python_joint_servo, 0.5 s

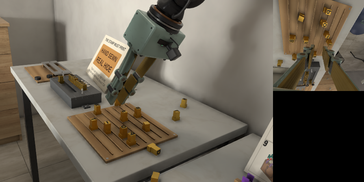R joints 6 51 92 25 58 62, 789 44 99, -26 39 -88, -97 -12 23, 28. Torso joints 148. Camera 450 -512 369, 55 75 -36, 82 -57 6
arm.servo_j([0.105, 0.884, 1.608, 0.442, 1.020, 1.089])
arm.gripper.move(0.028)
torso.move(0.148)

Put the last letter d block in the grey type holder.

arm.servo_j([0.350, 0.961, 1.522, 0.609, 1.163, 0.705])
